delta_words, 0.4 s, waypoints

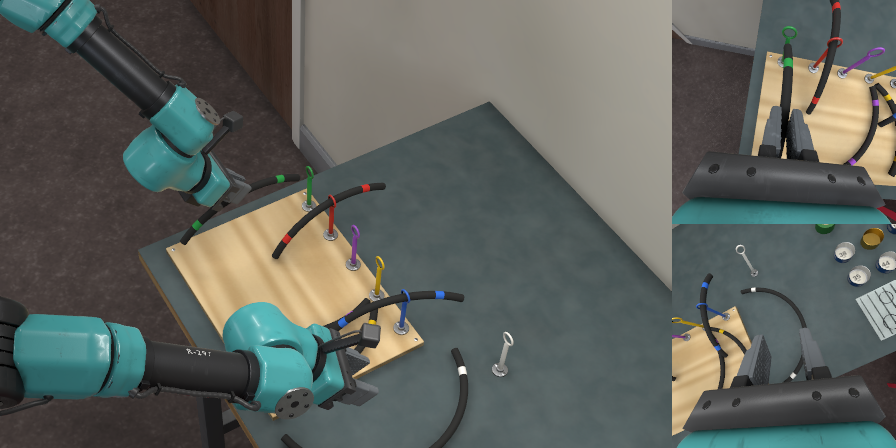R 72 1317 810, 68 71 16, 23 0 -97, 38. L -121 1383 1210, 58 74 34, 51 0 -86, 11. Camera 2328, 2 77 64, 100 -3 0

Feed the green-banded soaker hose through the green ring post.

R right 0 L right 1 down 3 away 3 tipaway 0 close 11
